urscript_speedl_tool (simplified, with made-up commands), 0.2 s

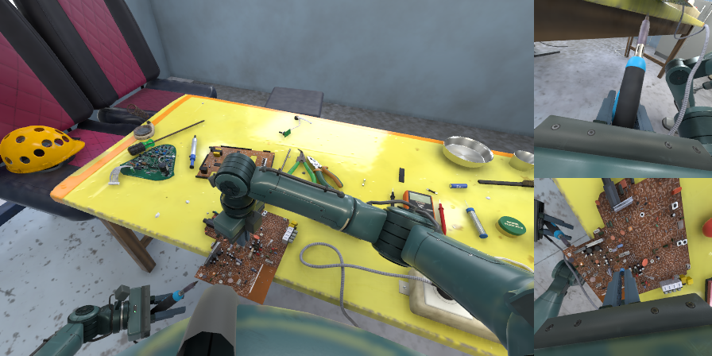R -56 500 299, -1 100 0, 56 0 83, 7. L -235 699 220, 89 34 32, 33 1 -94, 27. Base. Head -10 45. Camera 1166, 0 71 71, 100 0 0

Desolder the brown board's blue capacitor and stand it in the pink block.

right: speedl(in_tool([-0.099, 0.198, -0.004, 0.01, 0.00, 0.57]), a=5)
right: rq_move(255)
left: speedl(in_tool([-0.002, 0.000, -0.004, 0.00, 0.00, 0.00]), a=5)
left: rq_move(254)
set_base([0.000, 0.000, 0.00])
set_head([0.00, 0.00])
